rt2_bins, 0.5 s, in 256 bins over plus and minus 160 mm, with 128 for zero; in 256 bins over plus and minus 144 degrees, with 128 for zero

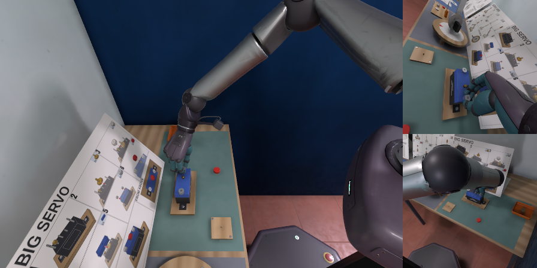R 554 123 91, 0 0 -100, -11 99 0, 9, tips 15 34 125, 24 57 125, 6 57 125, -10 40 60, -21 40 54. Base. Camera 257 384 616, 46 -57 -69, -79 -61 -3

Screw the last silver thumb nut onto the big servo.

0 129 128 128 128 128 72 255 128 128 128 128 128 128 128 128 128 128 129 126 127 129 126 128 128 128
